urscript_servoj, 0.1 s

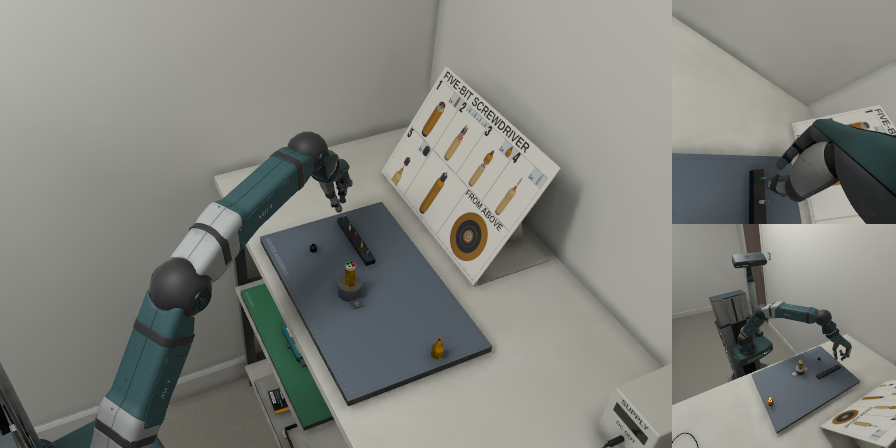R joints -21 30 56 55 -20, 689 239 85, 13 -17 -98, 80 59 0, 5, tips 15 32 125, 15 61 125, 6 44 74. Torso joints 322. Camera 4 -702 1068, 43 60 -67, 82 -57 1
servoj([-0.3593, 0.5307, 0.9687, 0.9655, -0.3496])
rq_move(242)
set_thumb([0.015, 0.032, 0.125])
set_index([0.015, 0.061, 0.125])
set_middle([0.006, 0.044, 0.074])
set_torso([0.322])

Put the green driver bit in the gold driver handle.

servoj([-0.3498, 0.5362, 0.9887, 0.9393, -0.3502])
set_thumb([0.015, 0.032, 0.124])
set_middle([0.006, 0.044, 0.075])
